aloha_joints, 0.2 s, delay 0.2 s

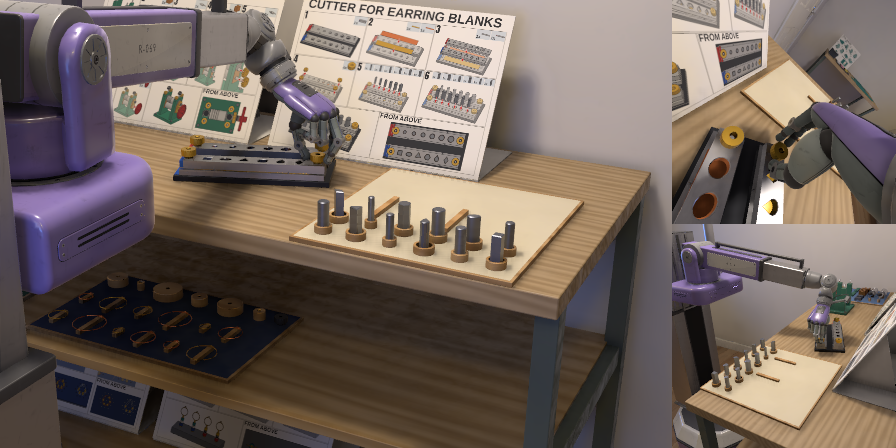R joints -8 81 168 -39 -86 100, 706 -29 53, 0 -4 -100, 5 -100 4, 29, tips 15 25 122, 24 68 123, 6 70 123, -8 31 78, -18 32 70. Torso joints 702. Base. Camera -864 -854 626, 83 42 -37, 45 -89 1
[-0.138, 1.413, 0.168, -0.681, -1.503, 1.737, 0.31, 0.015, 0.025, 0.122, 0.024, 0.068, 0.123, 0.006, 0.070, 0.123, -0.008, 0.031, 0.078, -0.018, 0.032, 0.070, 0.702, 0.000, 0.000, 0.000]

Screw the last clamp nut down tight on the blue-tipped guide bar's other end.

[-0.140, 1.414, 0.171, -0.680, -1.518, 1.750, 0.06, 0.016, 0.036, 0.119, 0.023, 0.061, 0.122, 0.006, 0.061, 0.121, -0.008, 0.031, 0.077, -0.017, 0.032, 0.070, 0.702, 0.000, 0.000, 0.000]
